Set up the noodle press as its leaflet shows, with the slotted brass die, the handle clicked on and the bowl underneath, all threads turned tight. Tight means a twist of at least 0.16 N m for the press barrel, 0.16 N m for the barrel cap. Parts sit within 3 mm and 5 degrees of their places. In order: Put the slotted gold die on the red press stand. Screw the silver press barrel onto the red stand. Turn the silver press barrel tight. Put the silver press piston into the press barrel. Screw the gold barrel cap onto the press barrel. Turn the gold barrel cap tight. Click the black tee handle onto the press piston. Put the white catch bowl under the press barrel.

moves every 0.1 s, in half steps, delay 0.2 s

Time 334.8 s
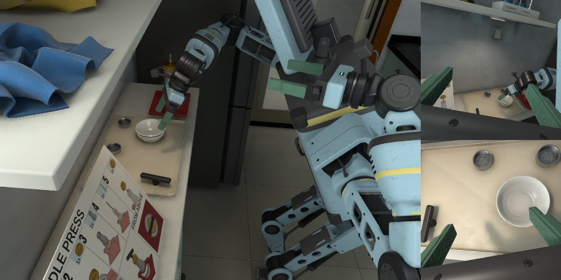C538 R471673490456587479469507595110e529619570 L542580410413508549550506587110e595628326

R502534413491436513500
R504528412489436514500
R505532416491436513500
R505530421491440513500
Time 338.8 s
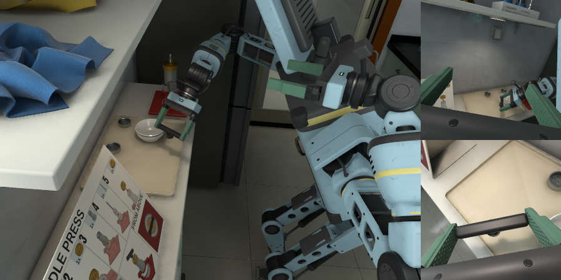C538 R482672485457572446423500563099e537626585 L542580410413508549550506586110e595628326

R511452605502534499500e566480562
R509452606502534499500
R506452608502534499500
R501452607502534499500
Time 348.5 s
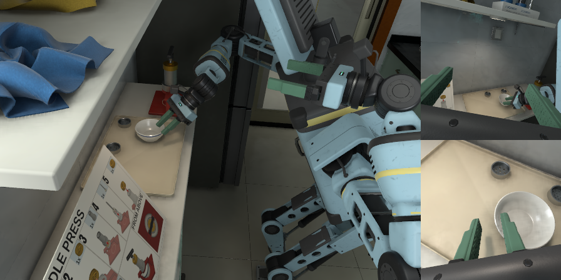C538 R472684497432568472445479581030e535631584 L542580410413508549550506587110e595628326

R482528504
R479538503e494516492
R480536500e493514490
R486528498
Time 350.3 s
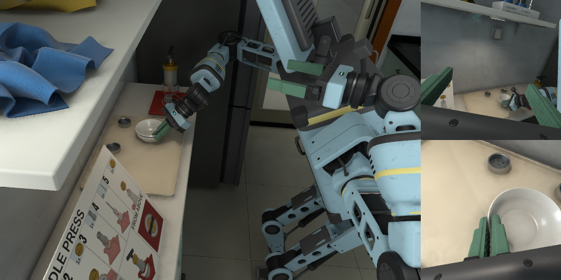C538 R467692497433568472445479581005e533635582 L542580410413508549550506587110e595628326

R560468534500486500500e547474558
R580476545500480500500
R589486549500478500500
R592488552500476500500
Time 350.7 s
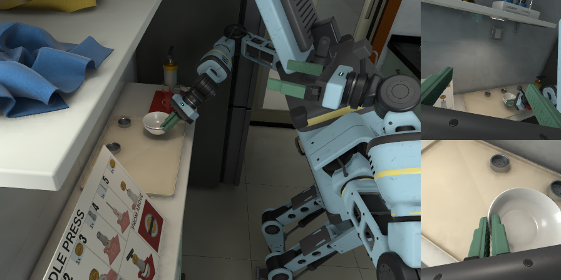C538 R479685504436568465438479575005e543631593 L542581410413508549550506586110e595628326

R595490553502476499500e597492572
R595492558502474499500e611496568
R589492560500474500500e624508564
R575496567500474500500
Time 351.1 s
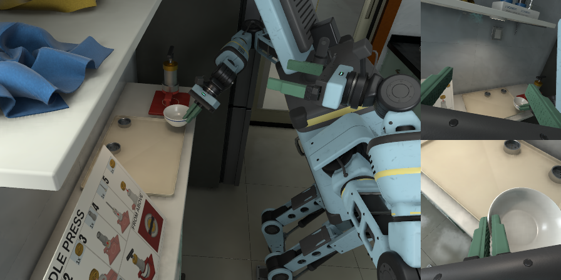C538 R499683516443568455425479563005e564631608 L542580410413507550550506586110e595628326

R563500570502476499500
R548502570499476498500
R534504573499476498500
R522506576500476500500
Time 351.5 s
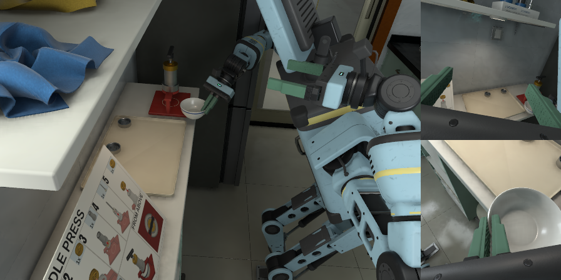C538 R513682530452568445415479549005e591636617 L542580410413507549550506586110e594628326

R511510585500476500500e563526502
R501512597500474500500e541522499
R490512593500476500500e517512499
R482512581501480502500
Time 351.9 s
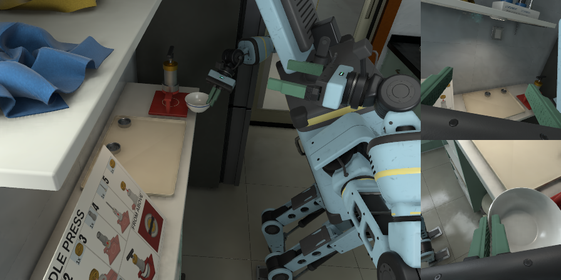C538 R515685549463568437408480533005e604641618 L542581410413508549550506586110e595628326

R483510559501486502500
R489506538500492500500
R495504518500496500500
hold
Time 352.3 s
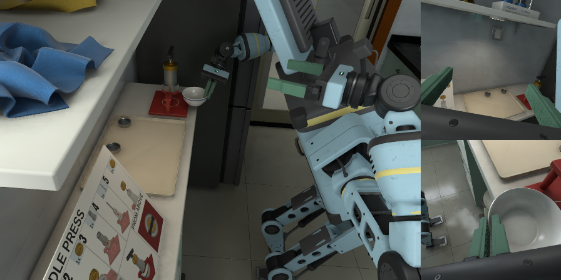C538 R512686563470568433405480522005e603641618 L542580410413507549550506587110e595628326

hold
hold
R487502501
R472506502
R455510503
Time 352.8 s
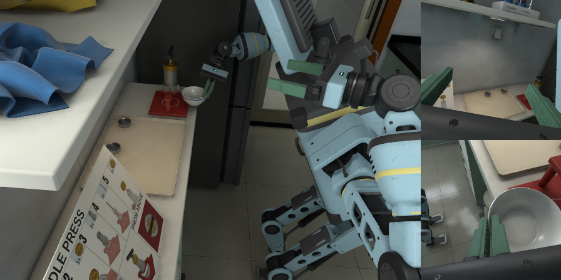C538 R511687563470568433405479522005e602641618 L542580410413508549550506587110e595628326

R440510503
R435506503
R435502503e437478492
R440500503e440478488
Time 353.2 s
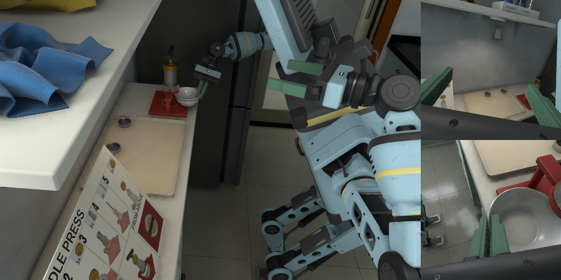C538 R501689564471568433404480522005e589637617 L542580410413508549550506587110e595628326

R444498504e445482486
R459500501
R476502500
R492506502
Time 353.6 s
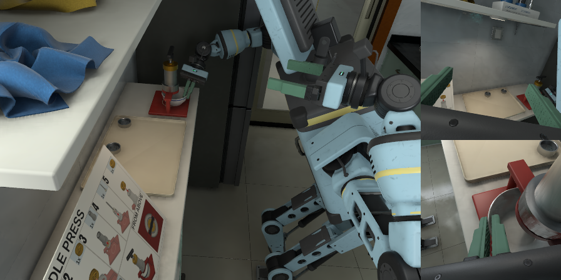C538 R488689564470568433404480522005e578633614 L542580410413508549550506587110e595628326

R498508501501500502500
R500506500
hold
hold
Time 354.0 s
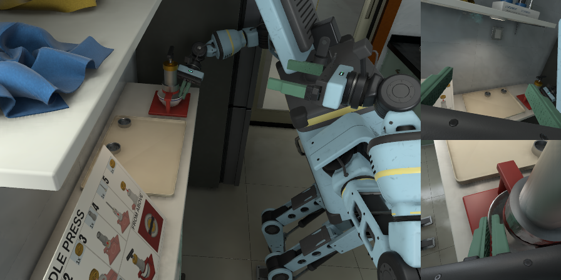C538 R486690564470568433405479522005e576634614 L542580410413508549550506587110e595628326

R498500501500500500500
hold
hold
hold
R500500500500500500510
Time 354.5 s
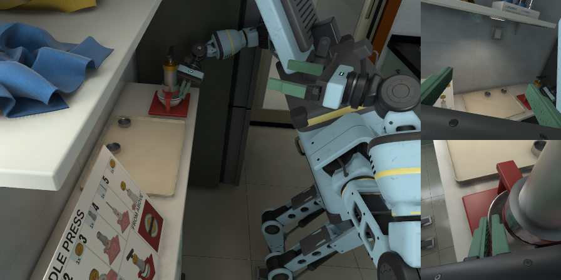C538 R486690564470568433405479522005e576634614 L542580410413508549550506587110e595628326

R500500500500500500507
R498500501
R499494507
R508488516
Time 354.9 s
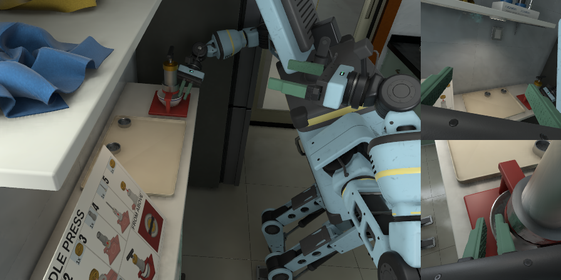C538 R486690564470568433405479522012e577634614 L542580410413507549550506587110e595628326

R512478525
R517474527
R531470525
R551468520499500498540
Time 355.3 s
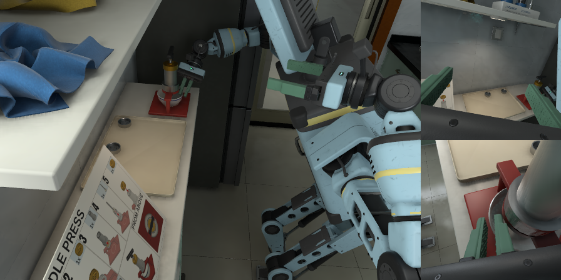C538 R488687568469568433405479522012e580634615 L542580410413508549550506587110e595628326

R573462515499500498540
R586452511500500500540
R584444501500500500540
R573444491502500499536
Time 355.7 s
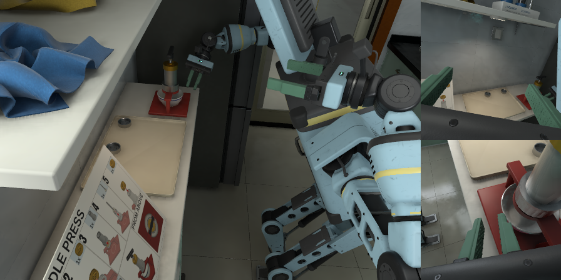C538 R501679572470568433405479522037e597637618 L542580410413508549550506586110e595628326

R551454487
R531468490499498498500
R515484495
hold
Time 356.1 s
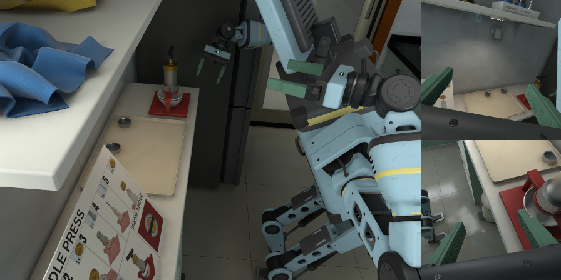C538 R514668571469569434405479522080e607641618 L542580410413507549550506587110e595628326

hold
R499500498
hold
hold
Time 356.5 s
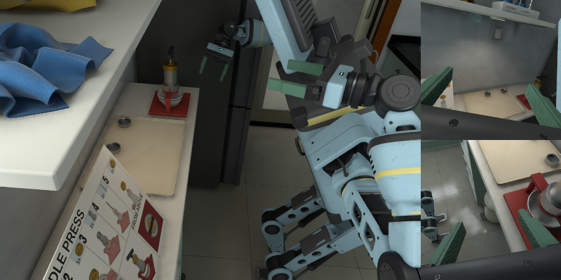C538 R516667571470568433405479522080e608641618 L542580410413508549550506587110e595628326

hold
hold
hold
hold
